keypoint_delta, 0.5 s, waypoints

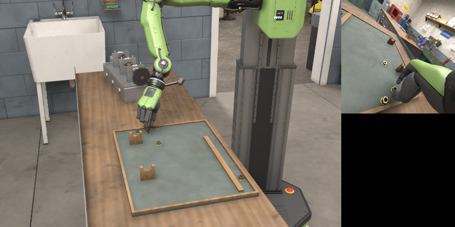R -87 666 1301, -11 99 -7, -39 -11 -91, 13, tips 15 28 124, 15 66 125, 7 44 75, -10 40 66. Base. Camera 1562, -1 43 90, 100 1 0

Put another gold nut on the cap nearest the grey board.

R485512492524498513529505520t500500500i499500500m500500500r500500500 B500500500
